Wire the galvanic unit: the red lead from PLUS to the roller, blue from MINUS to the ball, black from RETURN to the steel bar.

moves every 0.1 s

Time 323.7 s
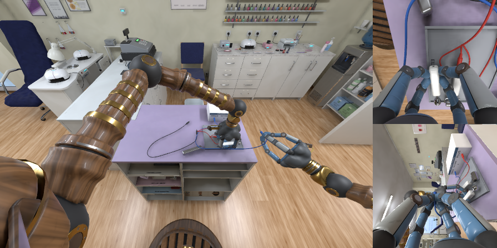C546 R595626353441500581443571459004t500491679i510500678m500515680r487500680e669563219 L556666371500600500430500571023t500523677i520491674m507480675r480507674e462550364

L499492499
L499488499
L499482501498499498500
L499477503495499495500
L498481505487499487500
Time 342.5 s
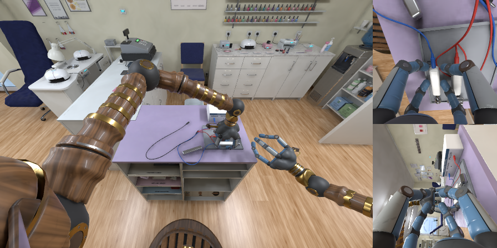C546 R594641359442496581442572462035t500473679i527500679m500528679r473500679e669580226 L555667373500600499437501578047t500533678i535502679m499467679r466500679e459554365

L499494499i502501501m499498501
L499488499i500500501m501500500e501493499
L499480499i498498500e501487498
L499472499e499485498
L499468499i497498499e497485498
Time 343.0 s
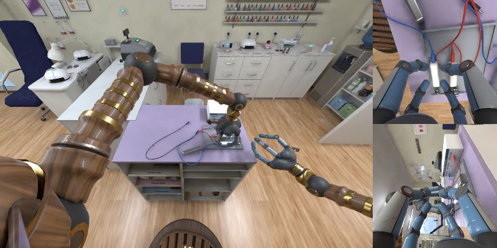C546 R594641359442496581442572462035t500473679i527500679m500528679r473500679e669580226 L555657373500600500437500578048t500533678i535501680m500466679r467500679e458548365

L499468499e497486498
L499475499m500501500e500490498
L499484499e502493498
L499492499e502498499
L499497499
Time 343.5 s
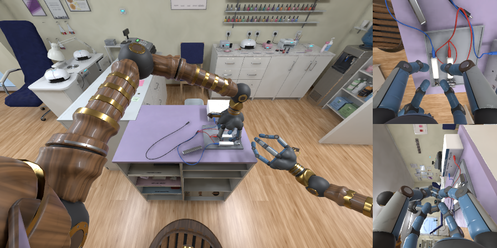C546 R594641359442496581442572462035t500473679i527500679m500528679r473500679e669580226 L555647373500600500437500578047t500533678i534500679m500467679r467500679e456541364

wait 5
L499499498
hold
hold
hold
Lt500504502i506500502m500496501r494500502
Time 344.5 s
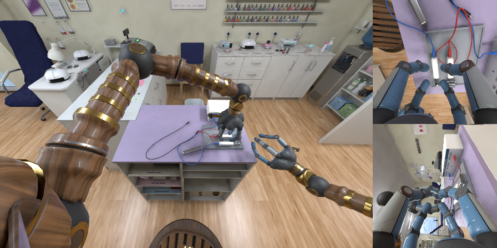C546 R594641359442496581442572462035t500473679i527500679m500528679r473500679e669580226 L555647372500600500437500578047t500533678i534500679m500467679r467500679e456541364

Lt500522506i530500507m500478505r470500507
Lt500549507i562500504m500451506r438500504
Lt500563500i586500488m500435500r414500489
Lt500550495i573500480m500445494r427500480
Lt500530493i545500481r455500481
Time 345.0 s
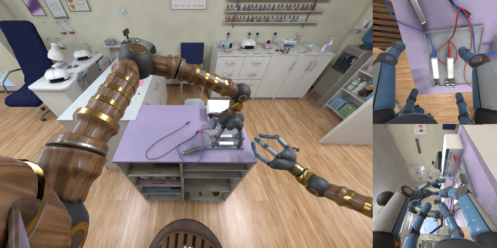C546 R594641359442496581442572462035t500473679i527500679m500528679r473500679e669580226 L555647372500600500437500578175t500598683i618500676m500404683r382500676e456541364

Lt500513496r481500489
Lt500506498i514500489r486500489
Lr492500493
Lt500499500i508500493r492500493
L498499500t500490500m500506500
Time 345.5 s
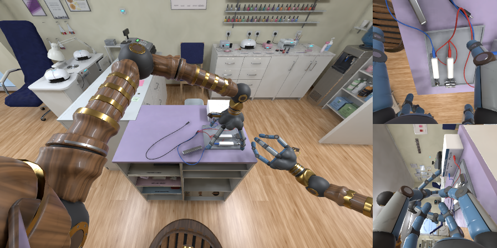C546 R594641359442496581442572462035t500473679i527500679m500528679r473500679e669580226 L555647372500600500437500578195t500611679i644500659m500391679r357500660e456541364

L496499501t500486500m500511500
L492499503t500489500i501500499m500512500
L487499505501499500500t500492500m500511500
L480499509501496500500t500494500m500511500
L473499513502492500500t500495500m500511500e482495501
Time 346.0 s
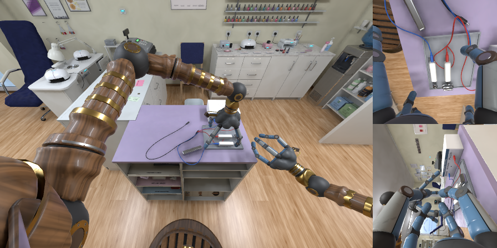C546 R594641359442496581442572462035t500473679i527500679m500528679r473500679e669580226 L551647375500600500436500577170t500595679i646500658m500406679r355500658e451541364

L469498516503488500500t500494500m500511500e480492500
L470498516503485500500t500493500m500511500e481491499
L471499515503483500500t500492500m500511500e484491498
L472499515504482500500t500492500m500512500e485492498
L472499516505482501500t500492500m500512500e486493498
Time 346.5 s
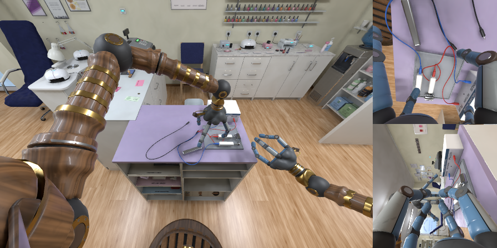C546 R594641359442496581442572462035t500473679i527500679m500528679r473500679e669580226 L534647385499600507415496553139t500583679i646500657m500425679r355500658e440534363

L473499517505482500500t500492500m500512500e483504501
L474498517504482500500t500492500m500512500e480509502
L474499518504482500500t500492500m500512500e485504500
L476499520505483500500t500492500m500512500e491499499
L477499521505483500500t500489500m500512500e493496498
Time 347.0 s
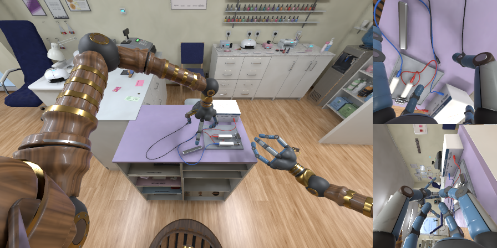C546 R594641359442496581442572462035t500473679i527500679m500528679r473500679e669580226 L520647396495599514402492520108t500570679i646500657m500443679r355500658e430534363

L479499522505482500500t500488500m500513499
L480498524506482499500t500488500m500513494
L482498526506482499500t500487500m500512489e496507502
L485499527505482499500t500487500m500511486e496518505
L489500528505483499500t500487495m500511490
